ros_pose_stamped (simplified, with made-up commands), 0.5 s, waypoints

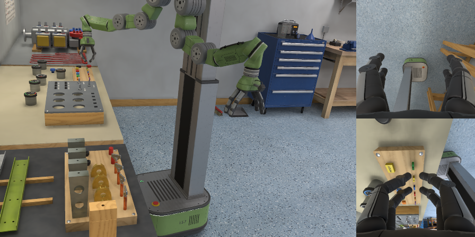R 396 -580 95, 4 34 -94, -99 13 0, 15, tips 18 -16 147, 18 15 147, -18 16 147, -18 -16 147. L 4 632 169, 0 0 -100, 100 -3 0, 126, tips 18 74 147, 18 -74 147, -18 -74 147, -18 74 147. Base. Camera 844 1714 647, -42 -83 -37, -91 41 9
right_pose: {position: {x: 0.3962, y: -0.5805, z: 0.0950}, orientation: {x: -0.649, y: 0.741, z: 0.115, w: 0.130}}
right_gripper: {position: 0.0153}
right_thumb: {thumb_x: 0.0184, thumb_y: -0.0158, thumb_z: 0.1466}
right_index: {index_x: 0.0184, index_y: 0.0155, index_z: 0.1468}
right_middle: {middle_x: -0.0184, middle_y: 0.0159, middle_z: 0.1471}
right_ring: {ring_x: -0.0184, ring_y: -0.0158, ring_z: 0.1471}
left_pose: {position: {x: 0.0036, y: 0.6317, z: 0.1693}, orientation: {x: -0.716, y: -0.698, z: -0.002, w: 0.000}}
left_gripper: {position: 0.1261}
left_thumb: {thumb_x: 0.0184, thumb_y: 0.0740, thumb_z: 0.1466}
left_index: {index_x: 0.0184, index_y: -0.0741, index_z: 0.1465}
left_middle: {middle_x: -0.0184, middle_y: -0.0741, middle_z: 0.1465}
left_ring: {ring_x: -0.0184, ring_y: 0.0741, ring_z: 0.1465}
base: {forward: 0.0000, left: 0.0000, turn_left: 0.000}

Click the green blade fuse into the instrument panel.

right_pose: {position: {x: 0.4036, y: -0.5733, z: 0.0858}, orientation: {x: -0.650, y: 0.740, z: 0.113, w: 0.133}}
right_gripper: {position: 0.0156}
right_thumb: {thumb_x: 0.0184, thumb_y: -0.0159, thumb_z: 0.1466}
right_index: {index_x: 0.0184, index_y: 0.0158, index_z: 0.1469}
right_middle: {middle_x: -0.0184, middle_y: 0.0157, middle_z: 0.1472}
right_ring: {ring_x: -0.0184, ring_y: -0.0157, ring_z: 0.1472}
left_pose: {position: {x: 0.0036, y: 0.6318, z: 0.1693}, orientation: {x: -0.716, y: -0.698, z: -0.001, w: 0.000}}
